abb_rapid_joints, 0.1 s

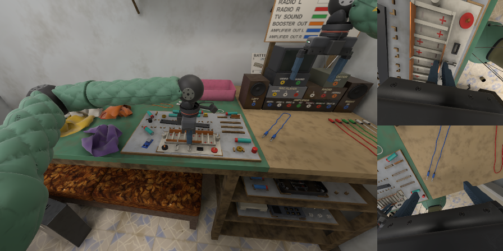R joints 100 52 -70 102 -78 115 -126, 727 -306 1087, 0 0 -100, 0 -100 0, 110. L joints 92 44 -82 130 96 -96 3, 564 102 864, 0 1 -100, -99 -13 -1, 10. Torso joints 452. Base. Camera 148 17 1229, 80 17 -57, 21 -98 0
T_ROB_R: MoveAbsJ [100.1,51.7,-70.1,101.7,-77.5,115.5,-126.1], vmax, fine, tool0;
T_ROB_R: g_MoveTo 110.0;
T_ROB_L: MoveAbsJ [91.8,44.3,-82.2,129.9,96.0,-96.3,3.2], vmax, fine, tool0;
T_ROB_L: g_MoveTo 10.4;
Set_torso [452.5];
Set_base [0.0,0.0,0.0];

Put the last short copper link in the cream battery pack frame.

T_ROB_L: MoveAbsJ [92.7,43.9,-81.4,129.4,97.4,-97.0,3.3], vmax, fine, tool0;
